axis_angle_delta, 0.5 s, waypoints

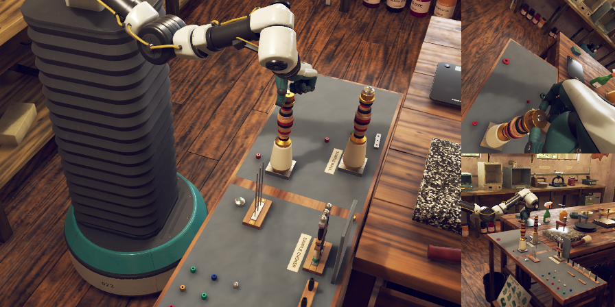R 601 -264 1089, 0 0 -100, 28 96 0, 14, tips 17 26 107, 17 68 108, 6 43 74, -10 40 66, -21 39 59. Base. Camera 778 -1330 1895, -21 71 -67, 96 29 1

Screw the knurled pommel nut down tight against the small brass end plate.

position: -0.1 0.0 0.0; rotation: 0.09 0.16 0.98 0.3; gripper: 0.0; thumb: 0.1 1.1 -0.5; index: 0.2 -1.3 -0.5; middle: 0.0 0.0 -0.6; ring: 0.0 0.0 -0.6; little: 0.1 0.1 -0.3
base: 0.0 0.0 0.0
